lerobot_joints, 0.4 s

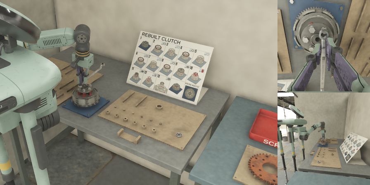R joints -85 112 60 126 63 103 119, 553 108 131, 7 14 -99, -22 97 12, 10. Torso joints 585. Base. Camera -301 -855 856, 68 50 -53, 61 -79 3
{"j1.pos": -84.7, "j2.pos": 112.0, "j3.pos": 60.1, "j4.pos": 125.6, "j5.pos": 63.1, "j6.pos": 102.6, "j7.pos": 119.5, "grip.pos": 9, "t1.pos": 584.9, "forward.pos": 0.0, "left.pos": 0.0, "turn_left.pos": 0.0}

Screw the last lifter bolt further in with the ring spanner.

{"j1.pos": -82.6, "j2.pos": 113.6, "j3.pos": 64.5, "j4.pos": 119.9, "j5.pos": 59.5, "j6.pos": 106.8, "j7.pos": 68.2, "grip.pos": 0, "t1.pos": 584.4, "forward.pos": 0.0, "left.pos": 0.0, "turn_left.pos": 0.0}
